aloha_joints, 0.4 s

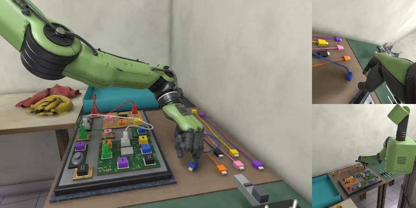R joints 9 42 58 -88 94, 317 -622 55, -21 -3 -98, -37 -92 10, 16, tips 15 26 124, 15 68 126, 6 44 74, -10 40 66. Torso joints 812. Base. Camera -140 -763 359, 85 43 -32, 45 -90 -1
[0.165, 0.730, 1.004, -1.529, 1.634, 0.16, 0.015, 0.026, 0.124, 0.015, 0.068, 0.126, 0.006, 0.044, 0.074, -0.010, 0.040, 0.066, 0.812, 0.000, 0.000, 0.000]

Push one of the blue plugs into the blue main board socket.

[0.183, 0.727, 0.975, -1.515, 1.624, 0.16, 0.015, 0.025, 0.124, 0.015, 0.068, 0.125, 0.006, 0.044, 0.074, -0.010, 0.040, 0.066, 0.812, 0.000, 0.000, 0.000]
